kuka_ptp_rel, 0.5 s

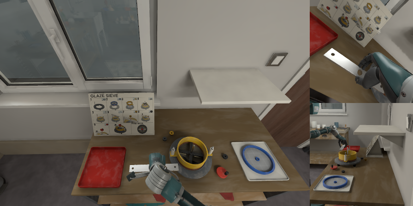R joints 1 21 -49 115 -15 -77 54, 378 -10 111, 0 -1 -100, 100 1 0, 28, tips 15 25 124, 23 68 125, 6 68 125, -10 43 55, -22 42 51. Torso joints 857. Base. Camera 133 -6 821, 71 -3 -71, -4 -100 0

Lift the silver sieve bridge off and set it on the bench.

PTP_REL {A1 -0.67, A2 -4.57, A3 -3.89, A4 -15.77, A5 -6.61, A6 10.70, A7 6.98}
GRIP(13.4)
